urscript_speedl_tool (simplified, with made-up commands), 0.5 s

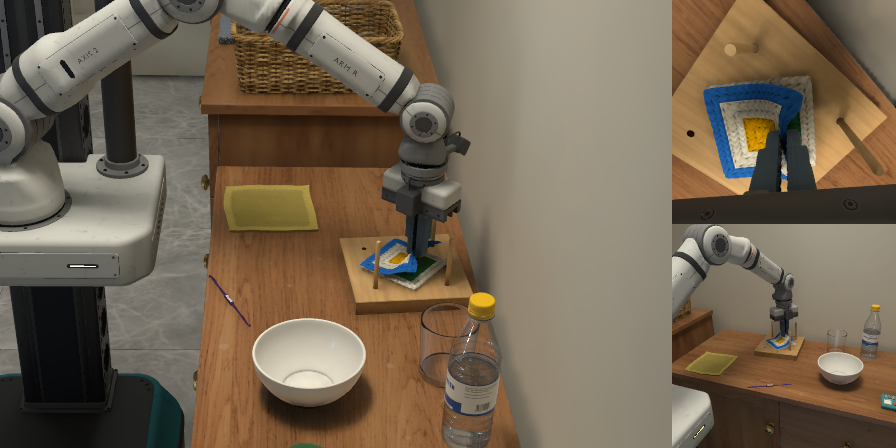R 157 906 1440, 1 100 0, 80 -1 -60, 5. Camera 1773, 2 52 86, 100 -4 0

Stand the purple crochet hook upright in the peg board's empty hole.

speedl(in_tool([0.000, 0.000, 0.001, 0.00, 0.00, 0.01]), a=5)
rq_move(163)
